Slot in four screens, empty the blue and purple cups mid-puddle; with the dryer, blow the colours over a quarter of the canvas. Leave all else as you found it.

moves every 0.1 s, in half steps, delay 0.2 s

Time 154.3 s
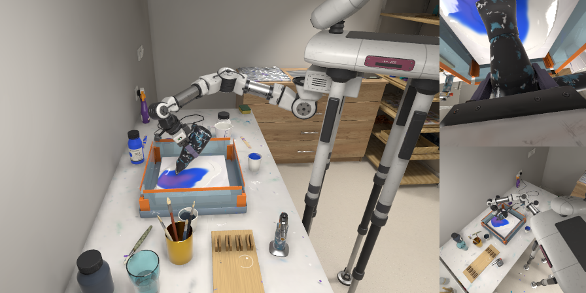C529 R477651509553583515474499596079e510591562

R541436512
R551420520500498500500
R551410528498498501500e538434546
R530422548495496509500
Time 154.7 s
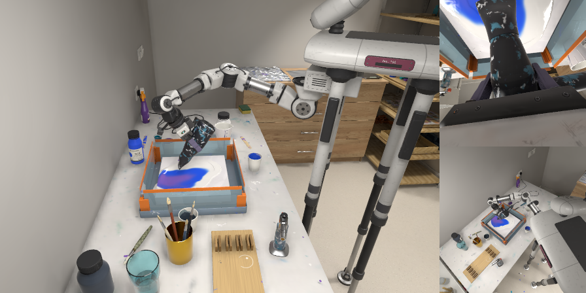C529 R484641511553584515473499596079e515583569

R497446575491492520500
R466476591488490526500
R446500594486490530500
R436510592487488531500
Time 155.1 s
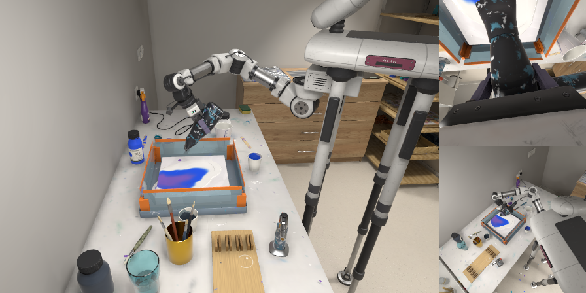C529 R487627524542590513469501595079e525573584

R433512592487488531500
R432512590486488533500
R433512592486490533500
R435512590486490533500e537544563
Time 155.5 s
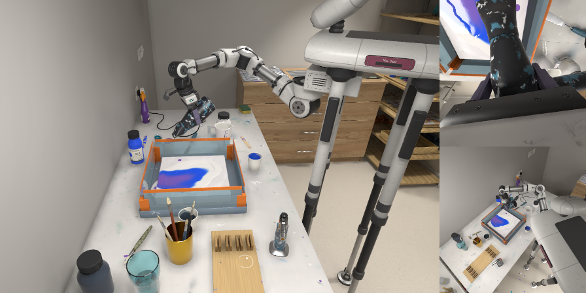C529 R473630544520598505460503592079e534575598

R433512589484488531500e533560561
R432510590484488531500
R432510590486490533500
R436508586486490533500
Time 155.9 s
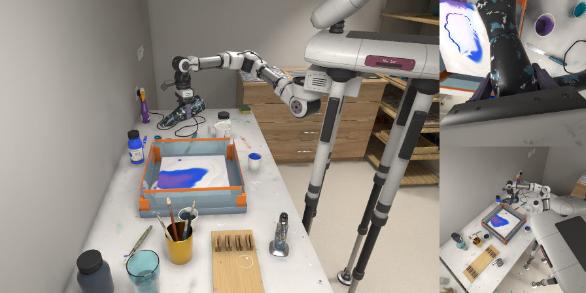C529 R459633564496600495451503587079e541585611

R441508580486490530500
R451504564489492525500
R469502541493496516500
R484500518496498508500
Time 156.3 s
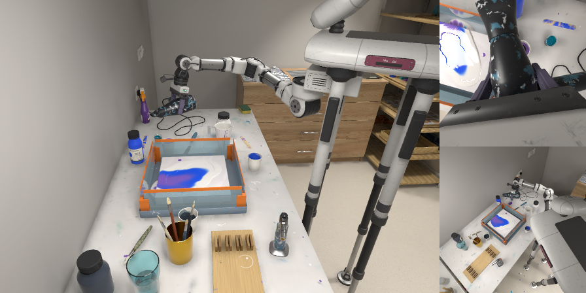C529 R446635582475595483445500583079e547594618

R494498505
hold
hold
hold
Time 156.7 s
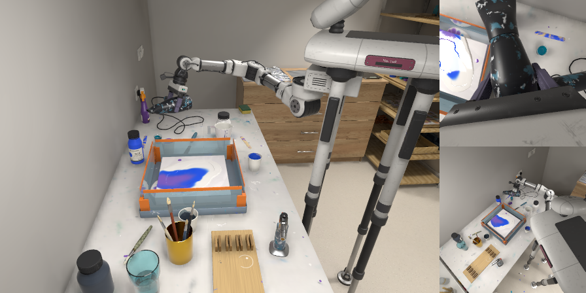C529 R443635586470594481443499582079e547596618

hold
hold
hold
R502496499
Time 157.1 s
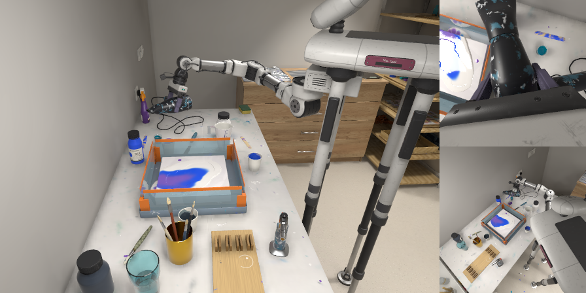C529 R443635586470594481443499582079e547596618

hold
hold
R501496502
R508498509500502500500
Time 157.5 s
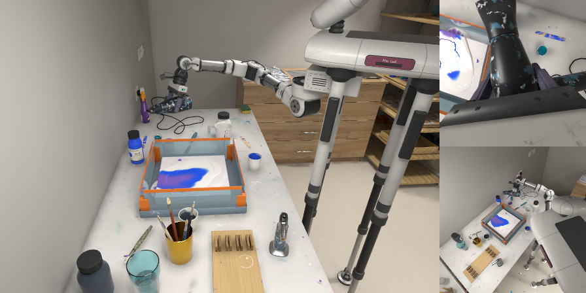C529 R443635586470594481443499582079e547596618

R518500522500504500500
R535502539500506500500
R549506556500508500500
R561508571500512500500
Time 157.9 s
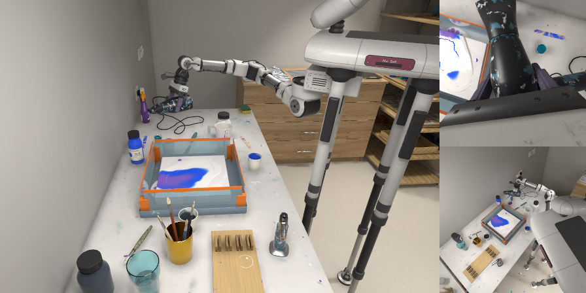C529 R446636589470594481445499584079e552596621

R569510580499514498500
R573510585499516498500
R571510586500516500500
R571510586500514500500
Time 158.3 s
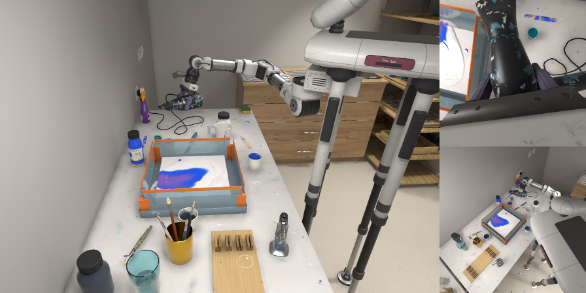C529 R459638605468593484453499588079e569598629

R573510585500514500500
R573510585502516499500
R573510585502516499500
R573510585500514500500
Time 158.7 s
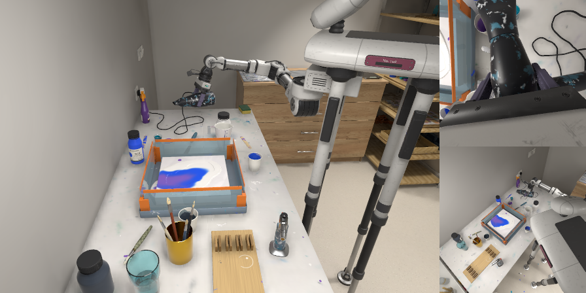C529 R475641623466593488464499593079e586600633

R573510588500514500500
R571510586502516499500
R573512585502516499500
R573514585502516499500
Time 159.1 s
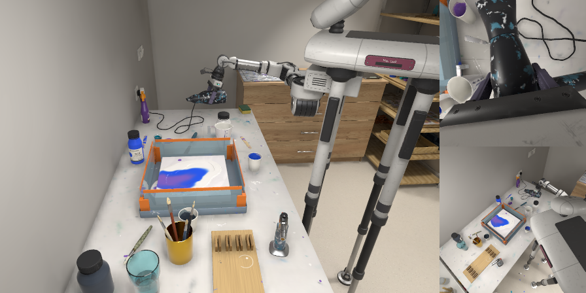C529 R491644642465593491475500597079e602603634

R570518585502516499500
R565536579502514499500
R556558568500512500500
R539582548500510500500
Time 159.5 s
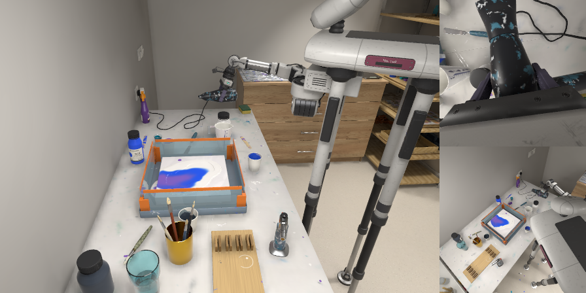C529 R507648660465593496486500599079e613606633

R523596528
R510604512
R504602505
R502588499
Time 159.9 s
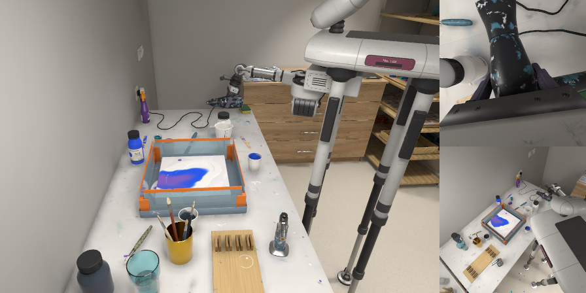C529 R514667669464593497491500600079e617617632

R500570497
R500546497
R500530500
R500520500
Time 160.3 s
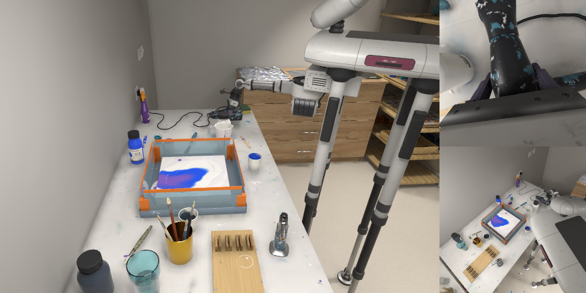C529 R514686669465593497491500600079e616625631

R502514499
R502506499
hold
R500498500
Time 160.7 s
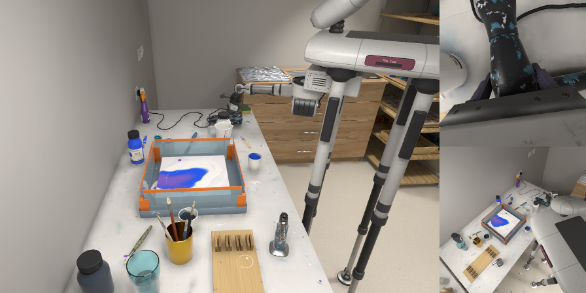C529 R514691669464593497492500600079e616627631

hold
R500500500500500500519
hold
hold
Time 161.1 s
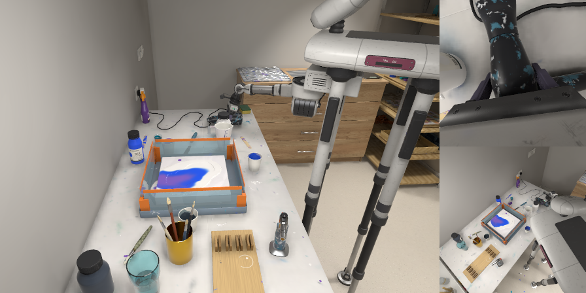C529 R514691669465593497492500600079e616627631

hold
R501498502
R503490500
R508476501
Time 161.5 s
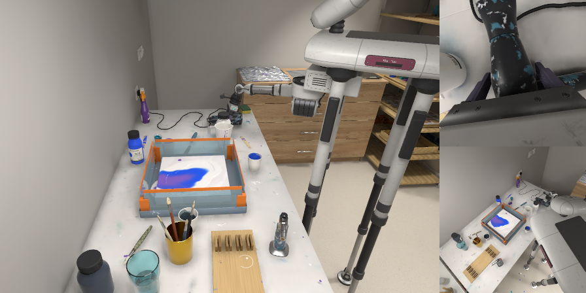C529 R514691669465593497492500600098e616627631

R514454501
R522436508500502497500
R529430525501502489500e501458504
R534436544502500480500
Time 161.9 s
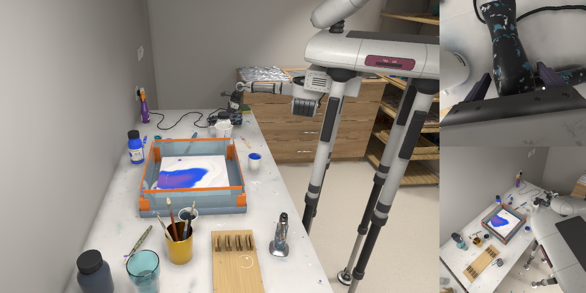C529 R517683670465594497492500600098e619622631

R533458559503498472500
R532474567503500466500
R527484564502500467500
R524486558503500472500
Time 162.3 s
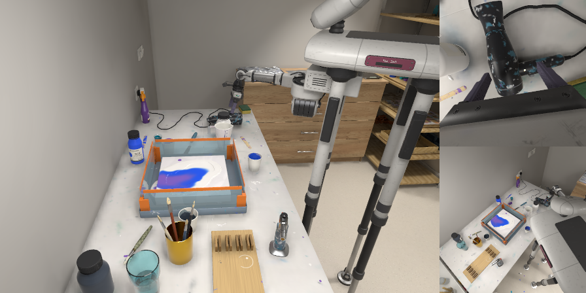C529 R524672680481598499492500600098e610611633

R517490543503500479500
R510494525503500487500
R506498511
hold
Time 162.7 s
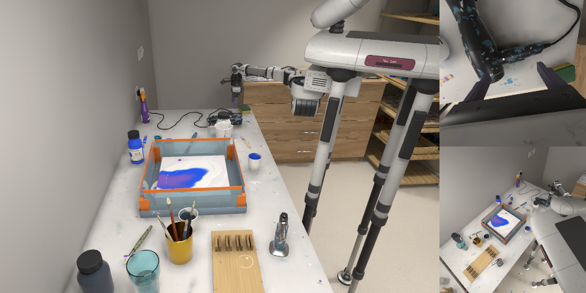C529 R528669690499600500492500600098e599607634

hold
hold
hold
hold
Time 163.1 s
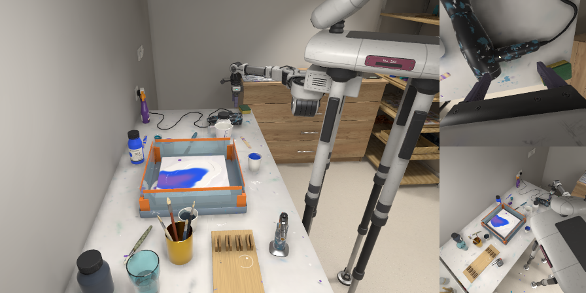C529 R529669691500600500492500600098e599607634

hold
R498500501
hold
hold
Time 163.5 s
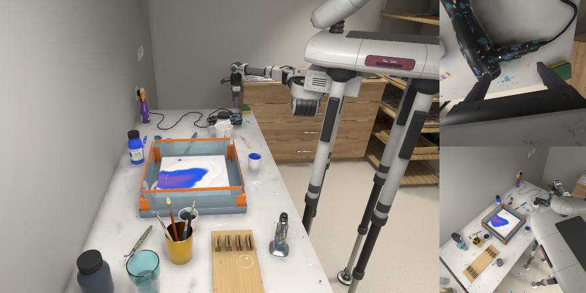C529 R529669691500600500492500600098e599607634

hold
R500510497499500498460
R503520495499500498460
R506526495500500500460
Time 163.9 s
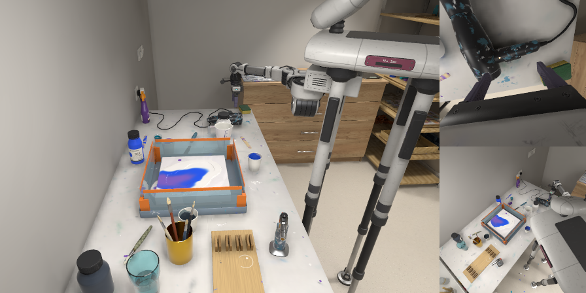C529 R529669691500600500492500600098e599607634

R511526494
R514532491500498500460
R518540493500500500460
R515546493500500500460
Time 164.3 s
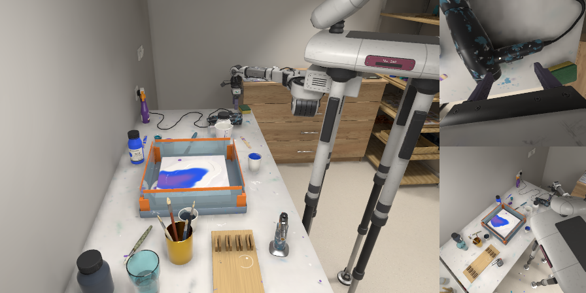C529 R530674690500600500492500600073e602610634

R513548494500500500466
R505546496
R499540498
R492530499
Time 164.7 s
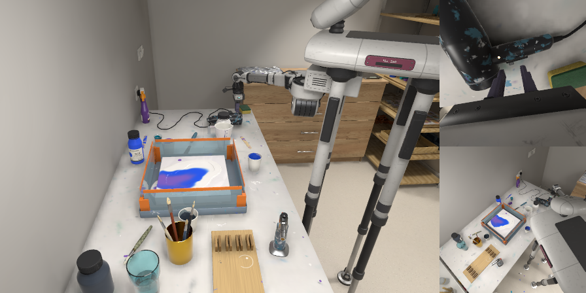C529 R533684688500600500492500600020e604615634

R492522499
R494512499
hold
hold
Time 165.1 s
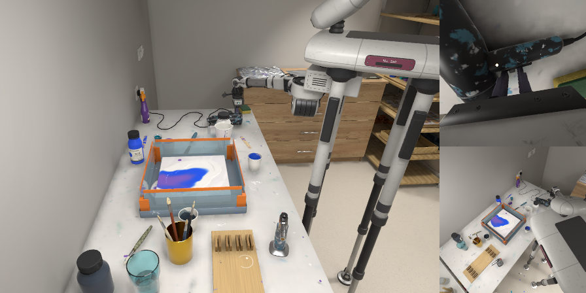C529 R532690688500600500492500600020e603618634

hold
R500500500500500500480
hold
hold
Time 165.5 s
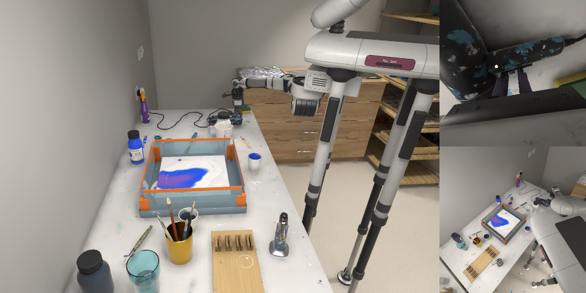C529 R532691688500600500491500600020e602618634

hold
hold
hold
hold
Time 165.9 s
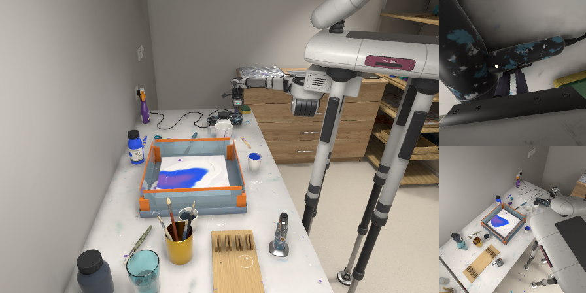C529 R532691688500600500491500600012e602618634

hold
R500506503
R498508507
R499510514
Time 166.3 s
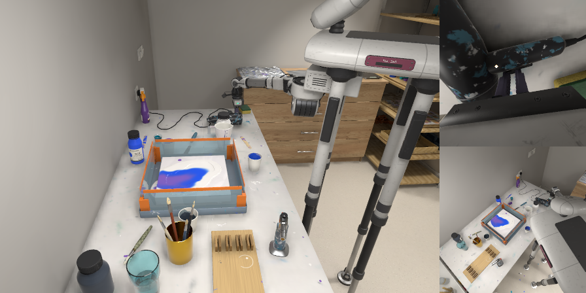C529 R532691688500600499491501600012e602618634

R497510521
R496510524
R496510524
R497510521
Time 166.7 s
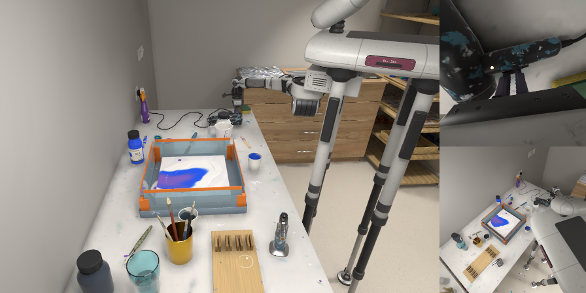C529 R532691691501600498491502600012e598619634

R498510517
R499508511
hold
hold
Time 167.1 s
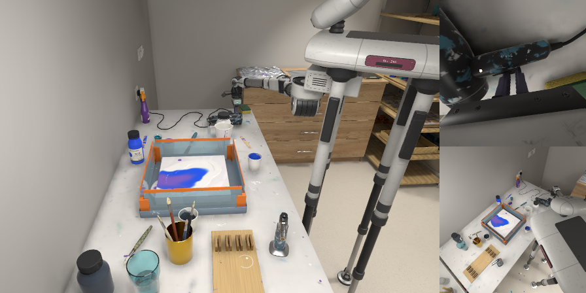C529 R531692695500600498491502600012e595619634

R498506501503500500510
R498504501
R500502503
R500498503
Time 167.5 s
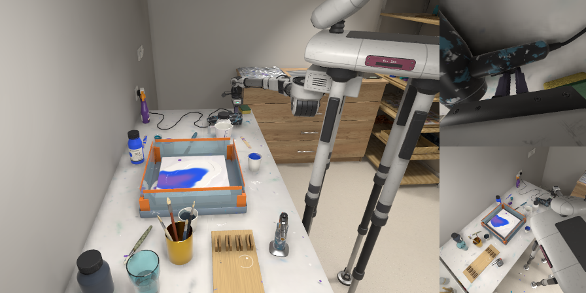C529 R531692695501600498491502600012e595619634

R500488503
R500472500503500500500
R500442500
R496418498
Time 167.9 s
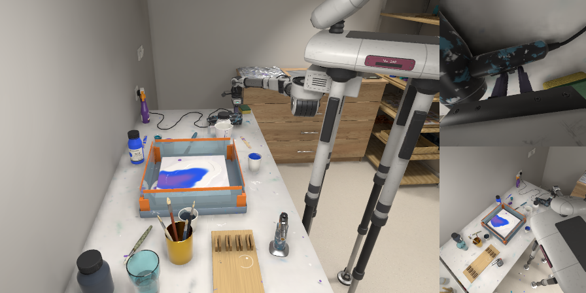C529 R531690695501600499491501600022e596618634

R490404490500498503500
R478400479499494506500
R463404468499490508500
R450412455497486513500
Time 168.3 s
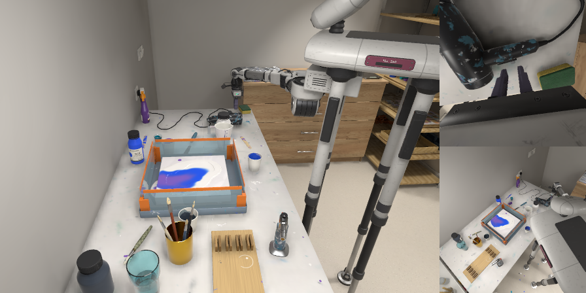C529 R530672694499600500490500600022e599608634

R439426444496484517500
R432436437494482518500
R426448432494480518500
R422454427495480519500
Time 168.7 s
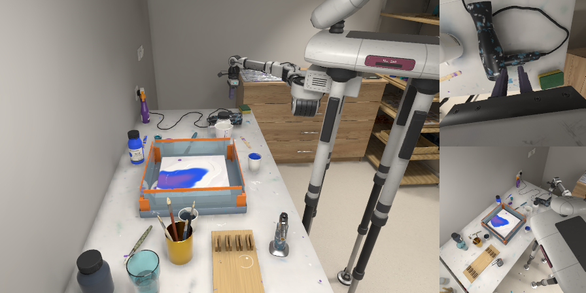C529 R518654684489599498480500598022e599601634

R422454427494480521500
R424450430492480519500
R426446432491480518500
R428442432491482518500
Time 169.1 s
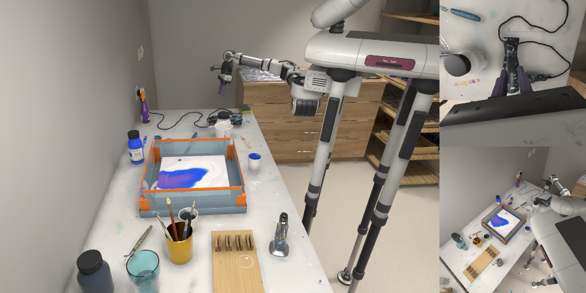C529 R501643668476597491465500594022e595600634

R431438432491482518500
R432438434491482518500
R436442439491482515500
R441450445490484513500
